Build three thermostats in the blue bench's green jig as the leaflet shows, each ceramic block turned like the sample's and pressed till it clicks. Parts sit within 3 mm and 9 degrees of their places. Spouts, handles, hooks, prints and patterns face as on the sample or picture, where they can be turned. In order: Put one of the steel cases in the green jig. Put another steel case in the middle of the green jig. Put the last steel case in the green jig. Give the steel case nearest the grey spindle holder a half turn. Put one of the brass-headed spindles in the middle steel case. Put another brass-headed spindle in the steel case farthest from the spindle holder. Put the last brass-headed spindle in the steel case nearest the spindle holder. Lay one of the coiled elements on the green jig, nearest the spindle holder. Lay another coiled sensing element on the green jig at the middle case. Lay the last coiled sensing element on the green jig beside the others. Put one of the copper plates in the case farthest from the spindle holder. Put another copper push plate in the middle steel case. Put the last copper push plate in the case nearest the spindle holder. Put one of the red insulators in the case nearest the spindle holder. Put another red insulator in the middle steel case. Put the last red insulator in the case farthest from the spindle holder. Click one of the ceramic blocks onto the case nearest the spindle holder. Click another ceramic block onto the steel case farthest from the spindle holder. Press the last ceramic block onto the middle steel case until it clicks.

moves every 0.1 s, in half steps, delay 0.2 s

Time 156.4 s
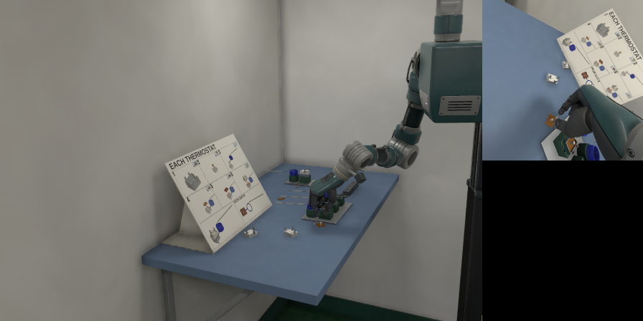C515 R560642613497598519400499493001t515535624i516559626m506544574r490540566l478539560e640609668

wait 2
R500514500502498500500
R500528502506498498500
R500536504
R500530502504500498500
R502522502
R502516500
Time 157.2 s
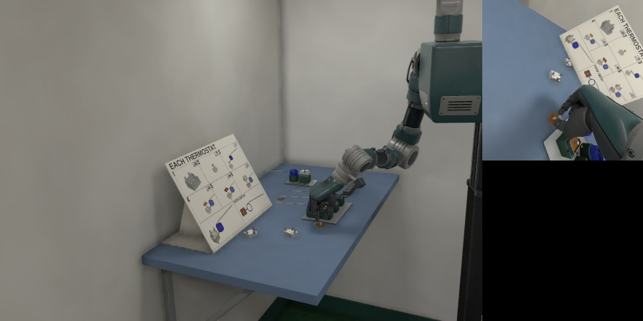C515 R560647614498598521400500492001t515535624i516559626m506544574r490540566l478539560e640609668

R500508500
R500504500
hold
hold
R502500498
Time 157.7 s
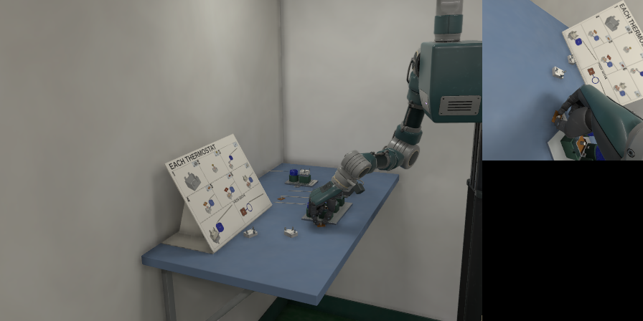C515 R560650614499598522400500492001t515535624i516559626m506544574r490540566l478539560e641609668

hold
hold
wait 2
Rt500501500i500499500
Rt500503499i500498499
R502498498t501507498i501493498m500500498r500500498l501500498
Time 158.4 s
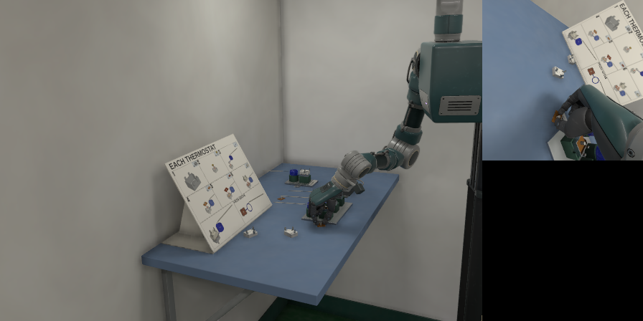C515 R560650614499598522400500492002t515534624i516559626m506544574r490540566l478539560e641609668

R502500498m500500497r500500497
R502502498m500500497r500500497l501500497
Rm500500497r500500497
Rm500500497r500500497l500500498
Rm500500497r500500497l500500498
